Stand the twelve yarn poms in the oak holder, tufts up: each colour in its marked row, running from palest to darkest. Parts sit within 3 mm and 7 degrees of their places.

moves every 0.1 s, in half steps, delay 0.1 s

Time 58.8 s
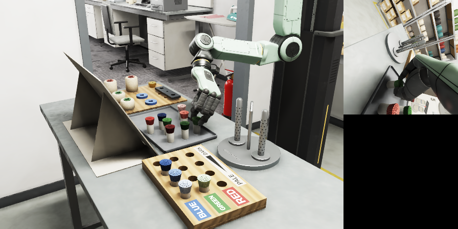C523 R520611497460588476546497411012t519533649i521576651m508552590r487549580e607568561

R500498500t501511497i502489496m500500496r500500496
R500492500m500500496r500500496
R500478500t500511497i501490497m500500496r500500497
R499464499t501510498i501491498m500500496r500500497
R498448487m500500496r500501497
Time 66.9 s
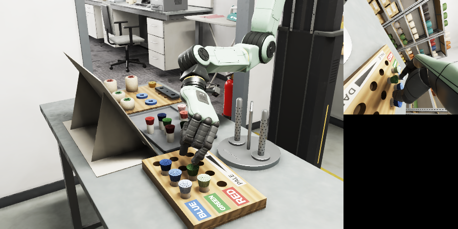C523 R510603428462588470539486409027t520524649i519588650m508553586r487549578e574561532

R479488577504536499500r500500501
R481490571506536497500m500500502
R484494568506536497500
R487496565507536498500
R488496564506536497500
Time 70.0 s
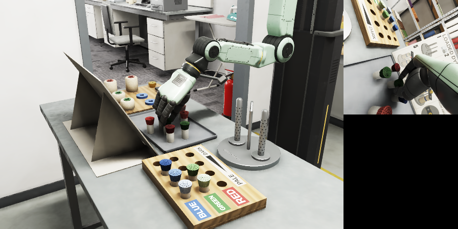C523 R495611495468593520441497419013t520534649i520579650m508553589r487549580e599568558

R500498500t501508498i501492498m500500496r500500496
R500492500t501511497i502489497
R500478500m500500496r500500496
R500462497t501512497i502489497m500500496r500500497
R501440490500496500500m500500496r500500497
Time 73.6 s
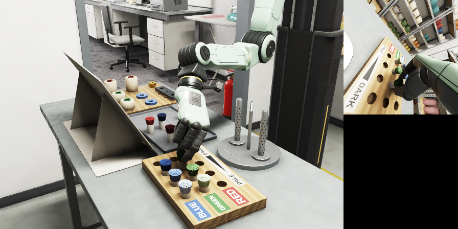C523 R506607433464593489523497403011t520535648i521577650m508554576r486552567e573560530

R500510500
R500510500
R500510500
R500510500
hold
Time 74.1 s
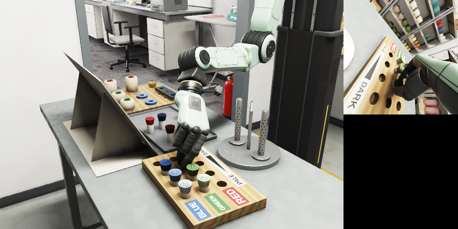C523 R506610432464593489523497403011t520535648i521577650m508554576r486552567e573560530

hold
Rt501506499i501494499
R500500500t500501500i500499500
Rt500499500i500501500
hold
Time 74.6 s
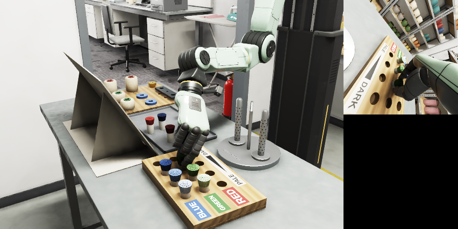C523 R506609432464593489523497403013t520534649i520578650m508554576r486552567e573560530

Rt500499500i500501500
R500500500
R500496500t500496500i499505500
R500490500t500491500i499510500m500499506r500498505
R500478500m500499507r500496508
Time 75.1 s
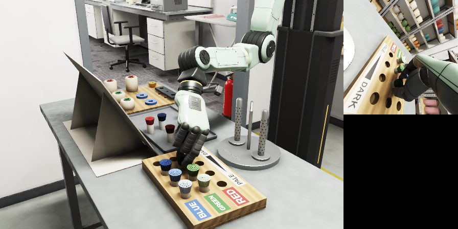C523 R506609433464593489523497403018t520531649i520582650m508554576r487552567e573560530

R499470507t500496500i500503500m500500507r500498509
R493470527t500499500m499500507r500499507
R490478551500502500500m499499506
R486482572500508503500r500500502
R482484591500514506500m500500502r500500501
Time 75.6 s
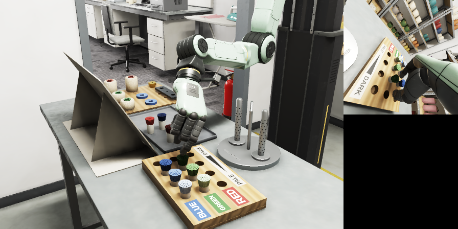C523 R505602440464593489521497402026t520525649i520588650m508552588r487548579e574562534

R481490598500520506500
R482494599500522506500
R481496598502524507500
R479498599502526507500
R479500599502526507500
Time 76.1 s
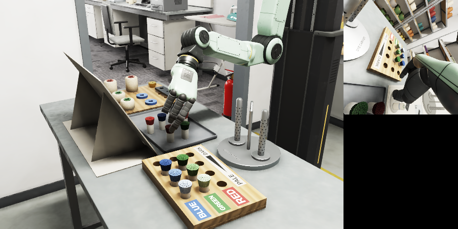C523 R499599468457590496502496400026t520525649i520588650m508552589r487548579e585566548

R481502601502524507500
R481504601504522507500
R481508598503520506500
R480514589501514504500
R483518578503508503500
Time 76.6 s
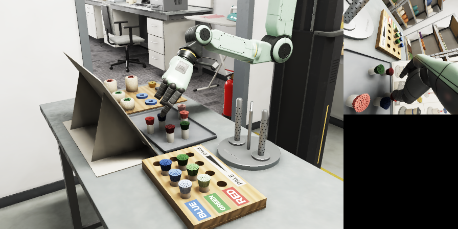C523 R493600495453588505482496402026t520525649i520588650m508552589r487548579e597568557

R487520554
R493522530
R497514511
R499504504
hold
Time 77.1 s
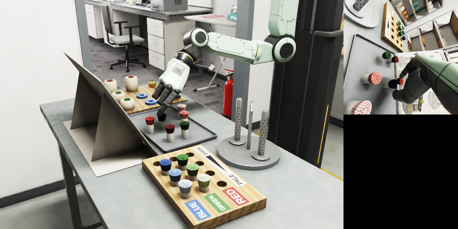C523 R491605506452587507480497402026t520525649i520588650m508552589r487548579e601568559

hold
hold
R499510499t500503500i500497500
R499518499t500505500i500495500
R500524500i500495500
R500526500t499504500i500495500
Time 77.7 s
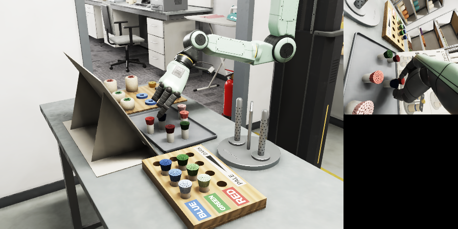C523 R491607506452587507480498402021t520528649i520585650m508552589r487548579e601568559

R500520500t499504500i500495500
R500510500t500504500i501495500
R500504500t500504500i500495500
Rt500504500i500495500
Rt500502499i500497499
Rt501506498i501493498m500500498r500500498
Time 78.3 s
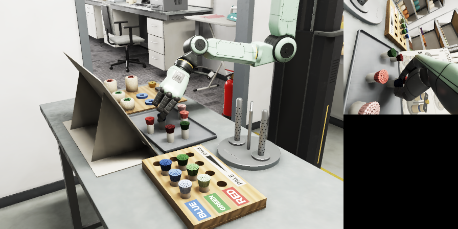C523 R491611506452587507480497402013t519533649i520579651m508552589r487548579e601568559

R500498500t501510497i501489497m500500496r500500496
R500492500t501511497
R501478499t501511498i502489497m500500496r500500496
R500466494500502500500m500500496r500500497
R501454476500506500500m500500496r500500497
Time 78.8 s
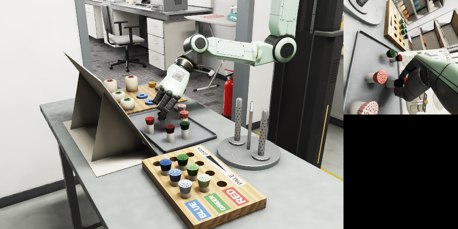C523 R491609506452587507480497402011t519534648i521577650m508552585r487548575e601568559

R502446455500508500500m500500496r500501497
R504448432500510500500
R507456415500512500500m500500496r500501497
R510466404500514500500
R512476401500514500500m500501497r500501498
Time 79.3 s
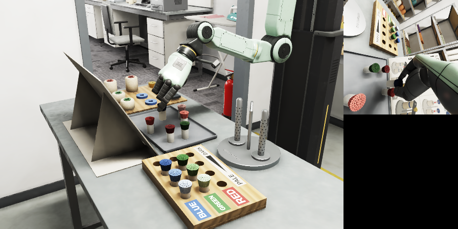C523 R492596492453587512472498404012t519534648i521577650m508553579r487550570e595568556

R511488399500514500500
R508496399497514500500m500501499r500502499
R505504399497512500500
R498510401500510500500
R490516401
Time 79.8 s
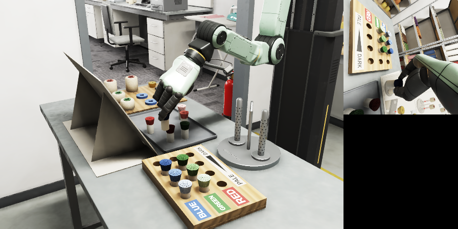C523 R495593464455587518459498409012t519534648i521577650m508554576r487552568e585566543

R484520404
R479524418497500500500
R479528435
R485530463
R493528487
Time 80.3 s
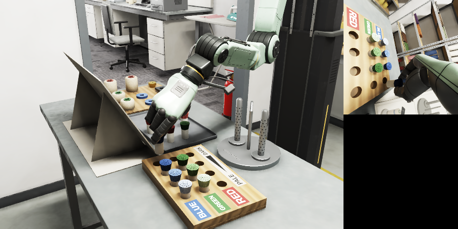C523 R490599440456587520456498410012t519534648i521577650m508554576r487552568e576560526

R497518500
hold
hold
hold
hold
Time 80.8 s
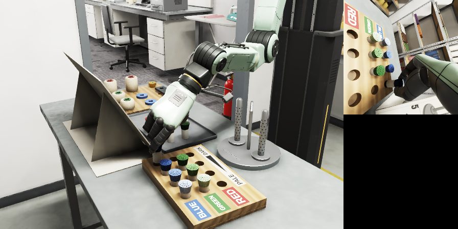C523 R489603438455587519456497410012t519534648i521577650m508554576r487552568e575559525

R500502500
R499506501
R499508501
R500510500
R500512500
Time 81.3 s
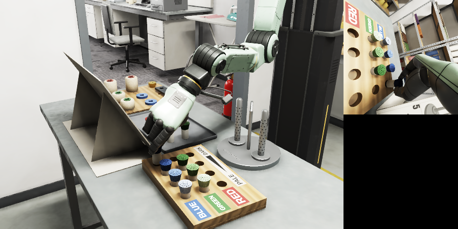C523 R489604438455587519456497410012t519534648i521577650m508554576r487552568e575559525

R500512500
R501510501
R500510500
R500510500
R500510500
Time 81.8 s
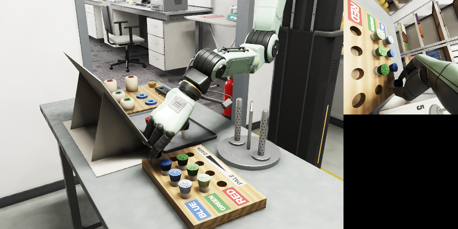C523 R489607438455587519456498410012t519534648i521577650m508554576r487552568e575559526

R501512501
R500512500
R500508500
hold
hold
Rt501505499i501495499
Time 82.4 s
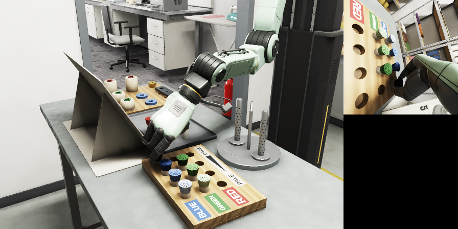C523 R489610438455587519456497410012t519534648i521577650m508554576r487552568e575559526

R500500500t499500500i500499500
Rt500499500i500501500
hold
Rt500499500i500501500
Ri500501500
R500494500t500495500i499505500m500500501r500500501
R500488500t501492500i499508500m500499506r500498505
R500478500m500498509r500497508
R502470507500498500500t500497500m500498509r500497508
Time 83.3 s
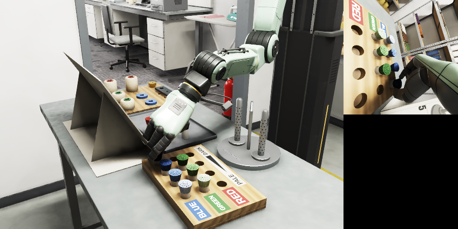C523 R489608438455587519456497410024t519526649i520586650m508553580r487550571e575559526

R509470522500494500500m500500507r500499506
R516476541500488500500m500500503
R519482549500480500500m500501502r500500502
R519488552501472499500m500501502
R519492549501468499500
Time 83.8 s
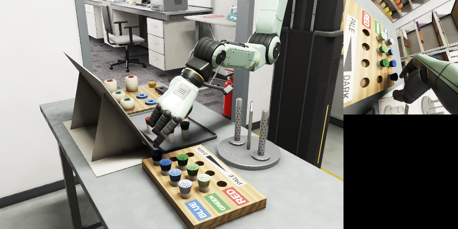C523 R493601447453587513468497405026t519525649i520588650m508552588r487548579e579563533

R518496545500466500500
R515498542501466499500
R515496542501466499500
R513496541500466497500
R513500541500466497500
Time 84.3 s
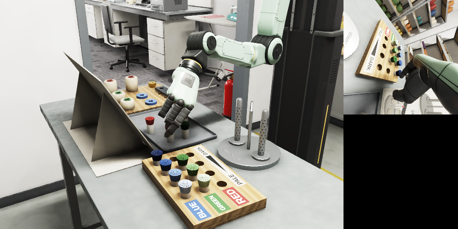C523 R497600457451587499497497400027t519525649i520588650m508553589r487548579e584566545

R512500539501466499500
R513500538501466499500
R513500538501468499500
R513500541501468499500
R514502544500466497500
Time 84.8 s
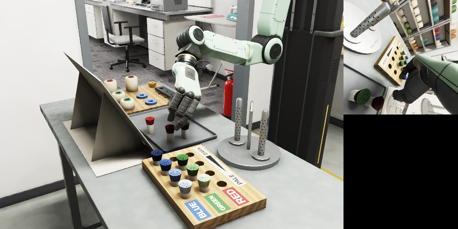C523 R502599469455588483532498405027t519525649i520588650m508553589r487548579e585566550

R514502544500466497500
R515504545501466499500
R516506549501468499500
R518512553503474497500
R519518555503482497500
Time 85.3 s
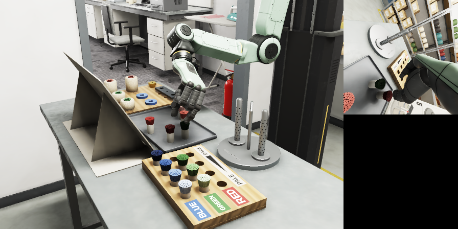C523 R507600481463588469559497420027t519525649i520588650m508553589r487548579e584566552

R515522542
R509522525
R504514510
hold
R500502500
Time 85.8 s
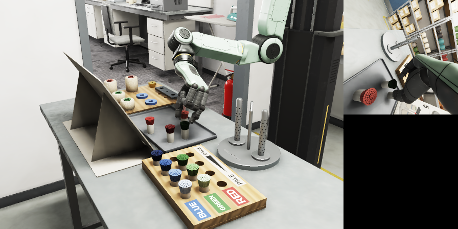C523 R510604489465588468564497423027t519525649i520588650m508553589r487548579e587567554

hold
hold
R500510500t500502500i499498500
R500520500t500505500i500494500
R500524500500498500500t500505500
R499524501t500504500i501494500
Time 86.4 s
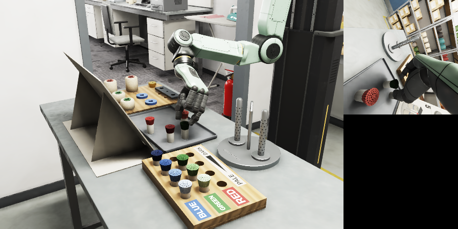C523 R510607489466588468564497423023t519527649i520586650m508553589r487548579e587567554

R499518501t500504500i501494500
R500512500t500504500i500494500
Rt500504500i500494500
Rt500501500i500498500
Rt501505499i501494498m500500499r500500499
